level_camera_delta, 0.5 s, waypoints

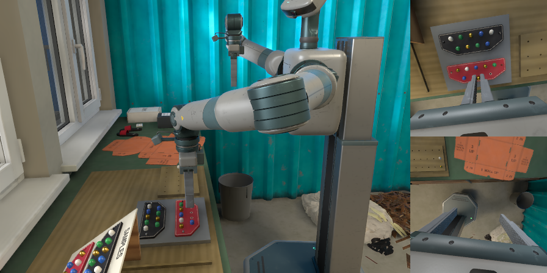R 127 201 1495, 0 100 0, 10 0 99, 128. L -58 465 859, 0 100 1, -7 -1 100, 11. Base. Camera 537, -1 29 96, 100 3 0

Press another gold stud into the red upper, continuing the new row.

R499500500 L505510482499500500489 B500500500
